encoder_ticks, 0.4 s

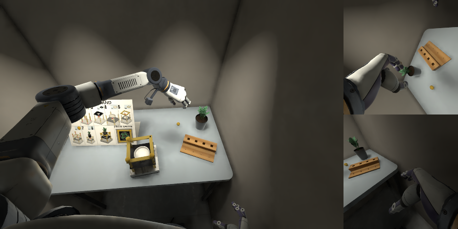R joints -50 2 0 108 -52 -3 114, 259 -201 893, 50 50 -70, 70 -71 0, 96, tips 15 -12 123, 21 106 124, 4 106 125, -13 107 122, -28 104 102. L joints 74 31 -85 71 109 -48 -81, 657 78 1129, 38 -9 -92, 16 99 -3, 41, tips 15 -19 125, 23 -75 125, 6 -75 125, -10 -40 66, -22 -39 60. Torso joints 940. Base. Camera 127 15 1650, 65 13 -75, 19 -98 0
1474,2069,2045,3275,1452,2016,3349,96,15,-12,123,21,106,124,4,106,125,-13,107,122,-28,104,102,2884,2405,1086,2857,3288,1505,1127,41,15,-19,125,23,-75,125,6,-75,125,-10,-40,66,-22,-39,60,940,0,0,2048

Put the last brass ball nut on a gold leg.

1474,2068,2046,3275,1452,2016,3349,96,15,-12,123,21,106,124,4,106,125,-13,107,122,-28,104,102,2887,2388,1071,2812,3267,1586,1308,41,15,-19,125,23,-75,125,6,-75,125,-10,-40,66,-21,-39,60,940,0,0,2048
